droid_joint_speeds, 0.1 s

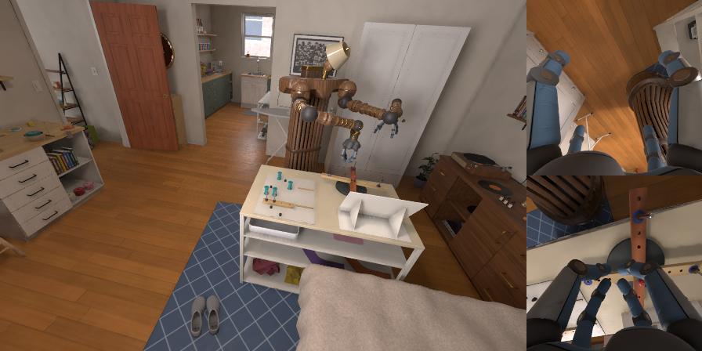R joints 27 96 -102 117 90 -76 93, 516 -4 1007, 1 0 -100, 100 -6 1, 24, tips 0 -22 178, 22 0 179, 0 22 179, -22 0 179. L joints 6 86 85 126 -91 -95 30, 251 664 1079, 0 0 -100, 95 -31 0, 195, tips 0 110 179, 110 0 179, 0 -110 179, -110 0 179. Torso joints 358. Base. Camera 1699 -1247 1790, -78 34 -53, 37 93 6

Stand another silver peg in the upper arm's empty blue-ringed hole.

[0.50, 0.04, -0.02, 0.14, -0.01, 0.02, -0.37, 0.88, 0.000, 0.000, 0.000, 0.000, 0.000, 0.000, 0.000, 0.000, 0.000, 0.000, 0.000, 0.000, 0.00, 0.00, 0.00, 0.00, 0.00, 0.00, 0.00, 0.00, 0.000, 0.000, 0.000, 0.000, 0.000, 0.000, 0.000, 0.000, 0.000, 0.000, 0.000, 0.000, -0.001, 0.000, 0.000, 0.00]
